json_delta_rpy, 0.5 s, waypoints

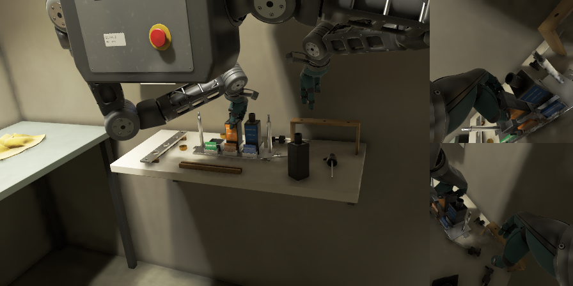R 411 -237 199, -1 -1 -100, 94 34 -1, 52, tips 15 13 124, 24 80 125, 7 80 126, -10 40 66. L 439 22 111, 1 31 -95, -100 -2 -1, 42, tips 15 -18 124, 23 -74 125, 7 -75 125, -10 -44 55. Base. Camera -694 -448 545, 83 41 -38, 40 -91 -10

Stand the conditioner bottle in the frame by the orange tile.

{"right": {"position": {"x": -0.3, "y": -0.1, "z": 0.0}, "rotation": {"roll": 0.1, "pitch": 0.0, "yaw": 0.0}, "grip": 0.53, "thumb": {"thumb_x": -0.1, "thumb_y": 0.3, "thumb_z": 0.0}, "index": {"index_x": 0.0, "index_y": 0.5, "index_z": -0.1}, "middle": {"middle_x": 0.0, "middle_y": 0.2, "middle_z": 0.0}, "ring": {"ring_x": 0.0, "ring_y": -0.1, "ring_z": 0.0}}, "left": {"position": {"x": -0.4, "y": 0.3, "z": -0.9}, "grip": 0.54, "thumb": {"thumb_x": -0.1, "thumb_y": 5.0, "thumb_z": 0.0}, "index": {"index_x": 0.0, "index_y": -4.0, "index_z": 0.0}, "middle": {"middle_x": 0.0, "middle_y": -4.0, "middle_z": 0.0}, "ring": {"ring_x": 0.0, "ring_y": 2.0, "ring_z": 3.0}}, "base": {"forward": 0.0, "left": -0.1, "turn_left": 0.0}}
